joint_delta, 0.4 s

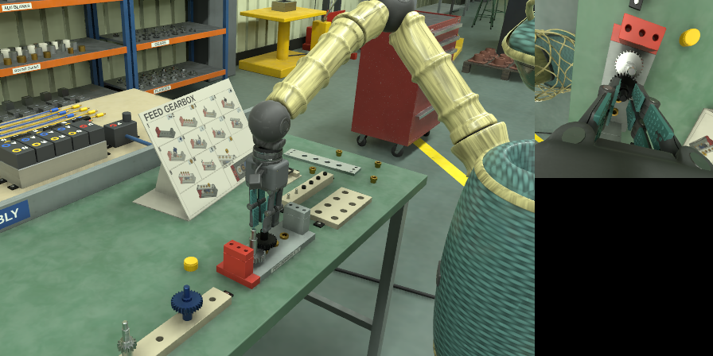R joints 139 24 54 117 -52 -64 -1, 587 -6 931, 0 0 -100, 94 -33 0, 22. Torso joints 453. Base. Camera 304 977 1527, 25 -87 -44, -95 -30 4

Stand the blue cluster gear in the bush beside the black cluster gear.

R494452534440535474499512 B500500500
